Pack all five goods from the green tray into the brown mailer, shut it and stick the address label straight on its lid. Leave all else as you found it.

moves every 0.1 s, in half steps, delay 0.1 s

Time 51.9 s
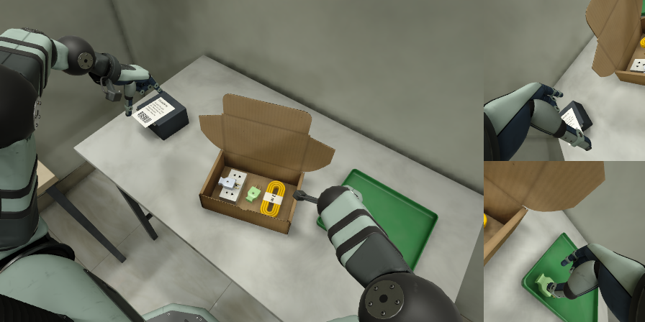C555 R563674334500600500565500576025t512513604i513565605m505536562r491533556e545584259 L444629386499600500439499421061t513511603i513411604m505463562r492466555e437557307

R513514498512500489500
R521522498519500485500e522526493
R525528498521500481500e524534493
R522532497519500482500
R516530499516500487500
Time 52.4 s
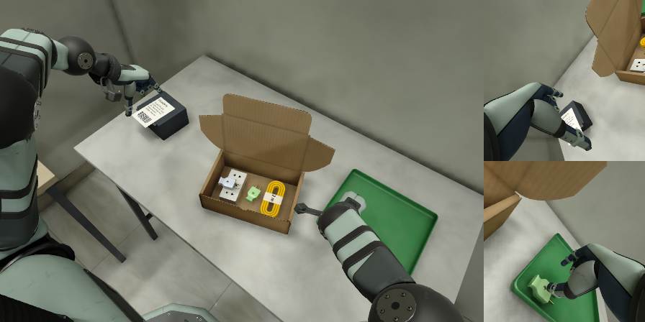C555 R569681335514598515563479575025t512513604i513565605m505536562r491533556e549590258 L444629386499600500439499421061t513511603i513411604m505463562r492466555e437557307

R508526497510500493500
R502518499
R505514504
R511514512
R514514514
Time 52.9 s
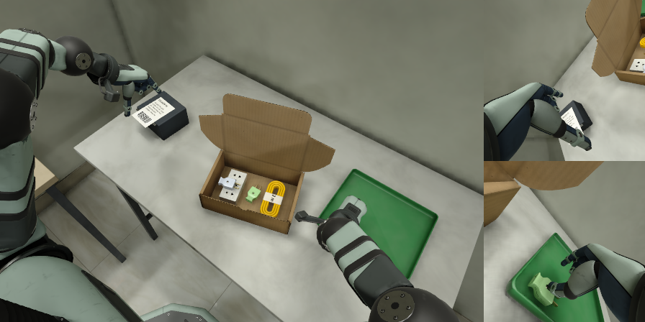C555 R571683336517596520563474573023t512515604i513565605m505536562r491533556e551593259 L444629386500600500439500421061t513511603i513411604m505463562r492466555e437557307

R513514513t501498501
R513514513
R512512511t501497501
R508504504
R502494499497500499500
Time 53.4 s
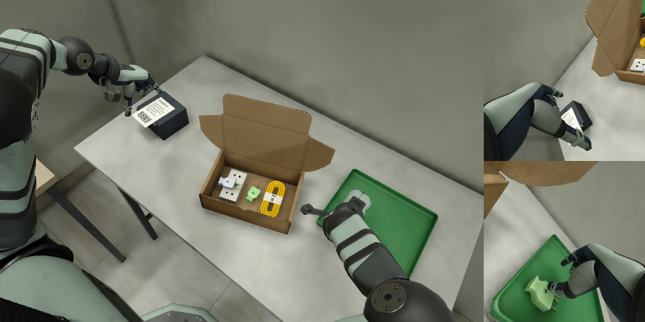C555 R574683340517597520563474573023t513515604i513565605m505536562r491533556e550594261 L444629386500600500439500421061t513511603i513411604m505463562r492466555e437557307

R496480493493500504500t500496500
R491466487489500509500
R487462480483500514500t499500500
R484468477479498519500t500502500
R487474480481498518500
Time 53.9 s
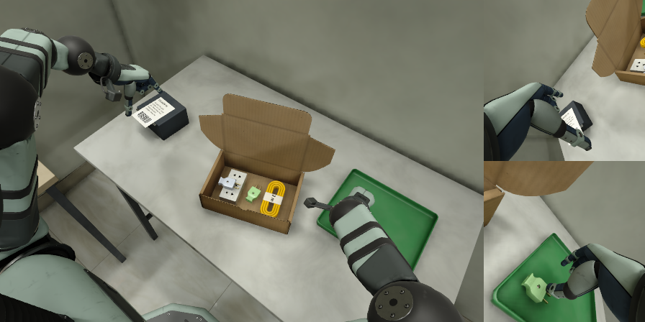C555 R572677337508599509564488576026t513512605i513565605m505536562r491533556e549589259 L444629386499600500439500421061t513511603i513411604m505463562r492466555e437557307

R490482485484500513500t500501500
R493490493492500506500
hold
hold
hold
hold
